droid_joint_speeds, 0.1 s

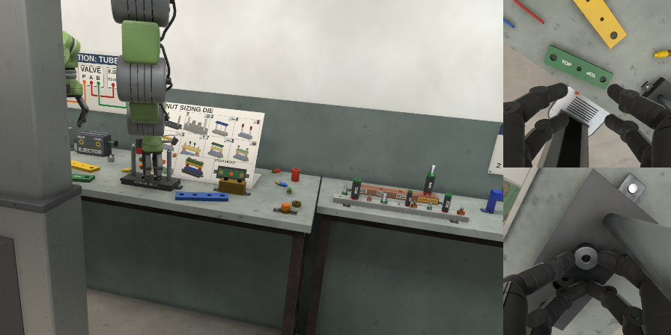R joints -24 2 37 56 142 116 -51, 492 -18 39, 0 0 -100, -80 -59 0, 20, tips 18 -19 146, 18 18 146, -18 4 146, -18 -7 146. L joints 11 -28 84 58 119 150 -127, 450 264 203, 0 -1 -100, 57 -82 1, 40, tips 18 28 147, 18 -28 146, -18 -28 146, -18 28 146. Torso joints 794. Base. Camera -720 -613 499, 94 19 -30, 22 -97 7

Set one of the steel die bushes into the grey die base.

[0.00, -0.01, 0.00, 0.01, 0.00, 0.00, 0.01, 0.96, 0.000, 0.000, 0.000, 0.000, 0.000, 0.000, 0.000, 0.000, 0.000, 0.000, 0.000, 0.000, 0.00, 0.00, 0.00, 0.00, 0.00, 0.00, 0.00, 0.68, 0.000, 0.000, 0.000, 0.000, 0.000, 0.000, 0.000, 0.000, 0.000, 0.000, 0.000, 0.000, 0.000, 0.000, 0.000, 0.00]
